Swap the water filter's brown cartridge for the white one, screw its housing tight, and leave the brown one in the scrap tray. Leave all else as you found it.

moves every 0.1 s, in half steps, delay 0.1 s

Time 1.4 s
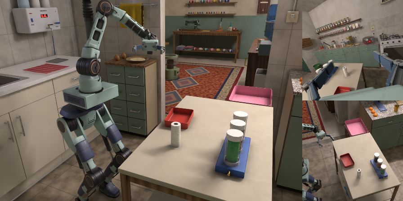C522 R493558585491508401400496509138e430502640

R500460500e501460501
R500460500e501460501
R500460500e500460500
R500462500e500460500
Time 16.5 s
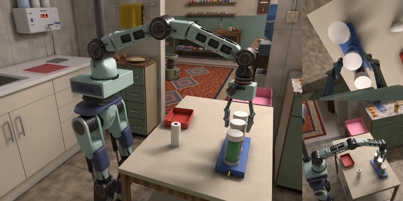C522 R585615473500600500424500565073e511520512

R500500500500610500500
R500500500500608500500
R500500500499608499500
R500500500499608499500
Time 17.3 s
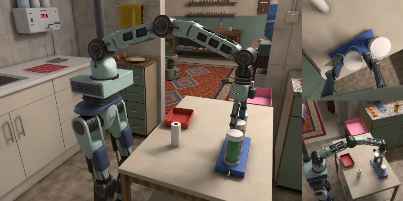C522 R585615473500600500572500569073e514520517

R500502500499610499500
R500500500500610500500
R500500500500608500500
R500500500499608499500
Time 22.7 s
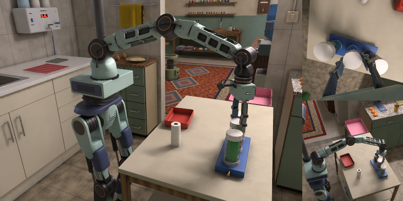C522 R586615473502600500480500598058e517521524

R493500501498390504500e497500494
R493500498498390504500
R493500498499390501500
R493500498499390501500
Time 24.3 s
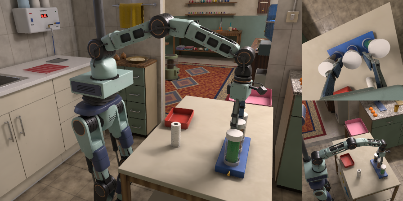C522 R585614473501600500444501417073e510518512

hold
R500500500500528500500
R500500500500558500500
R500500500500582500500
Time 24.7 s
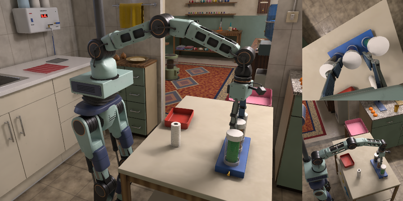C522 R585614473500600500432500426073e510518512

R500500500500600500500
R500500500500608500500
R500500500500608500500
R500500500500610500500
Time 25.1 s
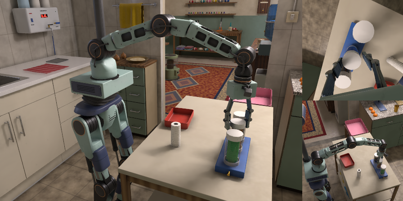C522 R585614473500600500400500493073e512519515

R500500500500610500500
R501500501500608500500
R500500500500610500500
R500500500499610499500
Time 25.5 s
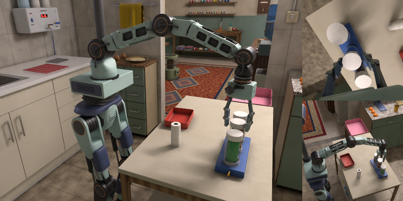C522 R585615473500600500428500569073e513519517

R500500500499610499500
R500500500500610500500
R500500500500610500500
R500500500500610500500
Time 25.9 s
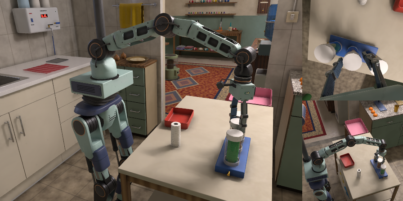C522 R585614473500600500492500600073e515519520

R500500500500610500500
R500502500500608500500
R500502500500610500500e511512517
R500500500499608499500
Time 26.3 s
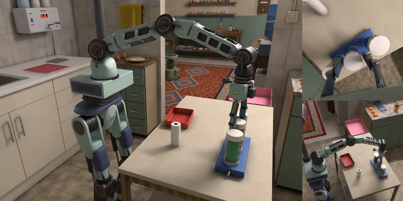C522 R585615473500600500576500565073e516521523

R501498501499608499500
R500498500500608500500
R499500499500610500500
R501502499500610500500
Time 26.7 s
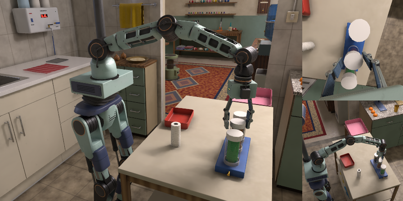C522 R585614473500600500599500488073e518523526

R501500501499610499500
R500500500499608499500
R500500500500608500500
R500500500500610500500
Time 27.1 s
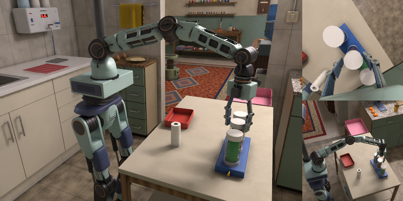C522 R585614473500600500558500418073e519524528

R500502500499610499500
R500500500499610499500e507508513
R500500500500606500500
R500500500500592500500
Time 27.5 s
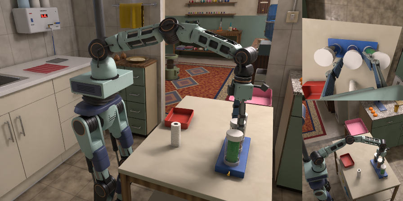C522 R585614473500600500479500402073e520526530

R500500500500570500500
R500500500500540500500
hold
R500500500
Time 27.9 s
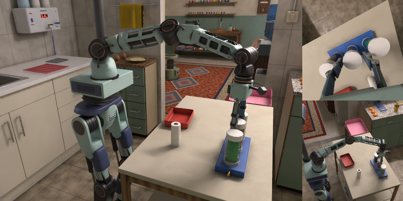C522 R585615473500600500439500420073e521527530

R500500500500498500460
R500500500500500500460
R500500500500500500460
R500500500500500500460
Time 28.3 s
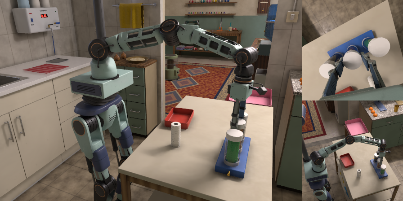C522 R585615473500600500440500420058e521528530

R500500500500500500490
R500500500500500500490
R500500500500500500490
hold
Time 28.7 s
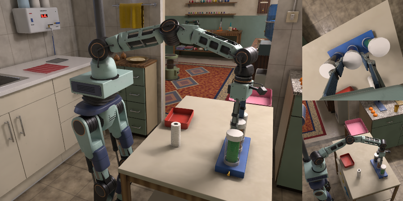C522 R585615473500600500440500420058e521528530

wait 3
R500500500500484500500
R500500500500462500500
R500500500500432500500
R500500500500406500500e499496499
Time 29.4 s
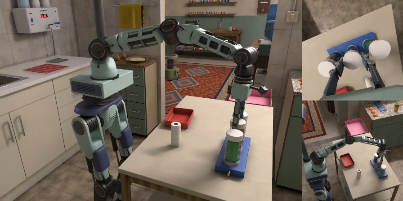C522 R585615473500600500451500413058e521527530

R500498500500394500500
R501498501500392500500
R501498501501392501500
R500498503501392501500
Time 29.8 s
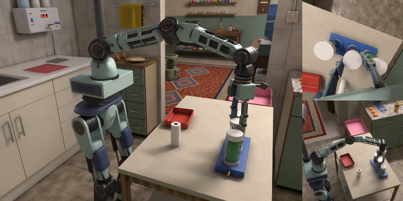C522 R585614473500600500524500403058e520525529

R500498503501392501500
R500498503501392501500
R500498506501394501500
R500498506501392501500e497496494
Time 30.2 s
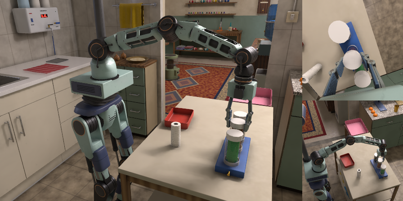C522 R585614473501600500587499451058e519523526

R500498506500390503500
R497498506500390503500
R497498506500392503500
R497498506501392504500
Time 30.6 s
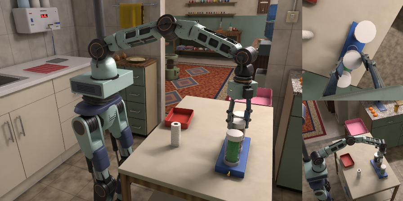C522 R586614473501600499598499521058e517522525

R497498506501392504500
R496498504500392503500
R496498504498392504500
R496498504498394504500
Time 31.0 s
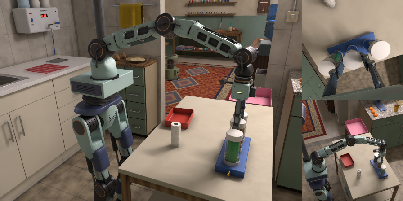C522 R586614473502600500542499591058e516520522

R496498504498392504500
R494498503497392503500e499496499
R496498501497392503500
R496498501497392503500
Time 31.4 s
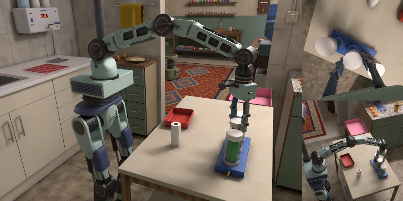C522 R586614473501600501463499593058e514520519

R497498500499392501500
R497496500499392501500
R497496500499392501500
R497496500499392501500
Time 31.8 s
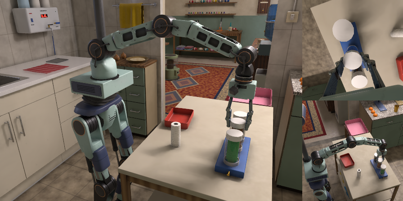C522 R586614474500600501407500536058e513520516

R499496499500392500500
R499496499500390500500
R500496500500392500500
R500496500500396500500
